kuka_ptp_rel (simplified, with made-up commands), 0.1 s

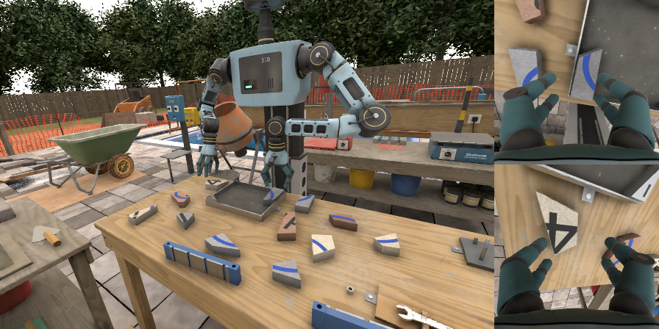R joints -38 52 -21 139 9 -71 37, 245 -232 85, 26 0 -97, 94 25 25, 80, tips 19 -48 131, 19 48 131, -19 48 131, -19 -48 131. L joints 10 45 -65 133 -153 93 -6, 228 123 94, 1 -1 -100, 20 -98 1, 57, tips 19 37 131, 19 -37 131, -19 -36 131, -19 37 131. Torso joints 839. Base. Camera 943 489 458, -77 -54 -33, -55 83 -7

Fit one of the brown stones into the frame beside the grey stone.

R: PTP_REL {A1 0.03, A2 -0.13, A3 -0.31, A4 0.13, A5 0.37, A6 -0.60, A7 -0.11}
R: GRIP(80.2)
L: PTP_REL {A1 -2.58, A2 4.61, A3 4.17, A4 1.44, A5 2.42, A6 -2.46, A7 6.31}
L: GRIP(63.6)
L: SET_thumb({thumb_x 0.0, thumb_y 0.9, thumb_z 0.0})
L: SET_index({index_x 0.0, index_y -0.9, index_z -0.2})
L: SET_middle({middle_x 0.0, middle_y -1.5, middle_z 0.0})
L: SET_ring({ring_x 0.0, ring_y 1.2, ring_z 0.0})
